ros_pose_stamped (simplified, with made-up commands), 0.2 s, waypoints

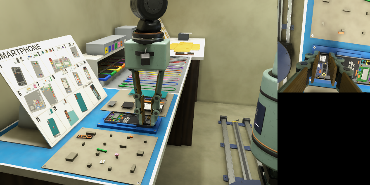R 526 305 845, 0 0 -100, 100 1 0, 24. Camera 363 976 1181, 26 -90 -35, -96 -27 -1
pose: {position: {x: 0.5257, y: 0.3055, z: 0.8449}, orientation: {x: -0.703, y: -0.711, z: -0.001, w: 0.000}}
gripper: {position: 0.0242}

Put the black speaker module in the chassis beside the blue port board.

pose: {position: {x: 0.5257, y: 0.3054, z: 0.8449}, orientation: {x: -0.703, y: -0.711, z: -0.001, w: 0.000}}
gripper: {position: 0.0274}
